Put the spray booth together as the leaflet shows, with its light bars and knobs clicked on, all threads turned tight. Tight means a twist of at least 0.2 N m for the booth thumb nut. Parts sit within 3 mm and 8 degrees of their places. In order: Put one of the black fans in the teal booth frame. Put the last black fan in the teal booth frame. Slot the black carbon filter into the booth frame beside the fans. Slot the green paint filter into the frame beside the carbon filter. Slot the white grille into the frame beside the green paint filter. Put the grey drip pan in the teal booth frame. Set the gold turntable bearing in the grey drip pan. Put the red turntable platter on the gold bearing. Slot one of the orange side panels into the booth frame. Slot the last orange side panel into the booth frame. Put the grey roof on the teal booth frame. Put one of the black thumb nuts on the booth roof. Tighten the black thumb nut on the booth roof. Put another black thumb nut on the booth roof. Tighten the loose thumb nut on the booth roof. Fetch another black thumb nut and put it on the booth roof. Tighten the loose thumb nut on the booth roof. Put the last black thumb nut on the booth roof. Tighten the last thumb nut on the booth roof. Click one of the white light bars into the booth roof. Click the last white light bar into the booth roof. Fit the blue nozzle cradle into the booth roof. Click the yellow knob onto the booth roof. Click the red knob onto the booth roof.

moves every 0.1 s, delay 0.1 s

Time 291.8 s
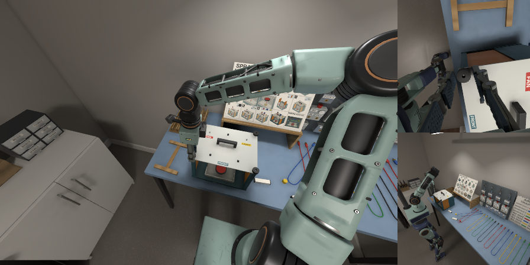C548 R493626334500600500505500600035e571526306 E515549

R500501500500446500500
R500500500500446500500e510525516
R499500501500447500500
R500501500500447500500e507525514
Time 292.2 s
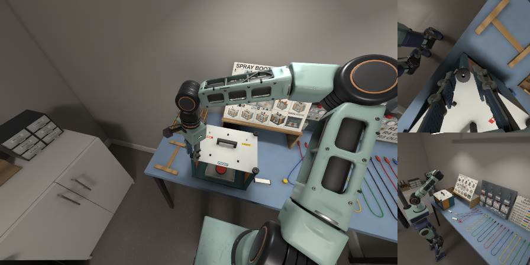C548 R493626334500600500430500572035e577537313 E515549

R500500500500446500500
R500500500500446500500e505523511
R499500500500446500500
R499500500500450500500e503522510
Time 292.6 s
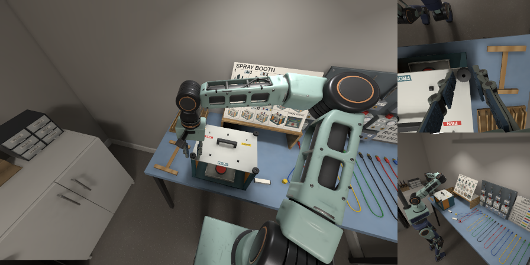C548 R493626334500600500400500499035e580547319 E515549

R500500500500469500500
R500501500500489500500
hold
R500500500
